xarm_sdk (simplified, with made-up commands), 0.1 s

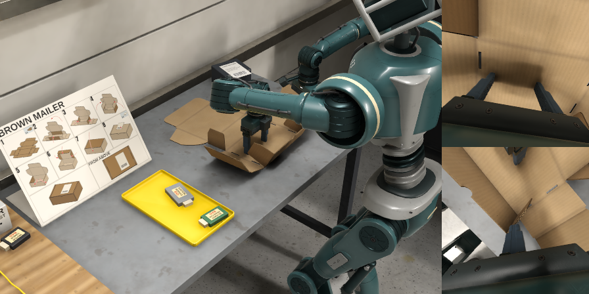R 360 -118 94, 1 1 -100, 93 -36 0, 0. L 442 40 15, 1 0 -100, 1 -100 0, 84. Base. Camera -489 1277 1120, 54 -61 -59, -76 -65 -1
right.set_servo_cartesian([360.1, -117.5, 94.1, 179.8, -0.8, 69.0])
right.set_gripper_position(0)
left.set_servo_cartesian([441.5, 40.4, 14.8, 180.0, -0.5, 0.8])
left.set_gripper_position(647)
base.move(0.0, 0.0, 0.0)

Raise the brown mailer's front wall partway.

right.set_servo_cartesian([372.8, -119.8, 85.1, 180.0, -0.4, 74.0])
right.set_gripper_position(3)
left.set_servo_cartesian([439.3, 41.9, 3.9, 179.9, 0.2, 0.2])
left.set_gripper_position(649)
base.move(0.1, -0.1, 0.0)
